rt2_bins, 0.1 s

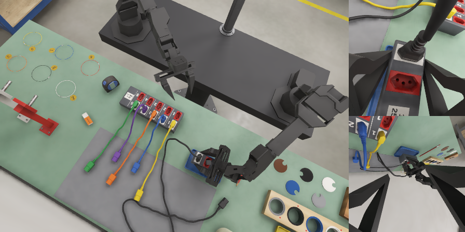R 380 -11 194, 48 64 -60, -78 62 5, 66. L 540 166 63, 2 -68 -74, -100 -3 1, 49. Camera 692 78 856, -32 -11 -94, -47 88 6

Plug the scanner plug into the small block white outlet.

0 128 127 128 126 126 127 1 128 128 128 128 128 128 79
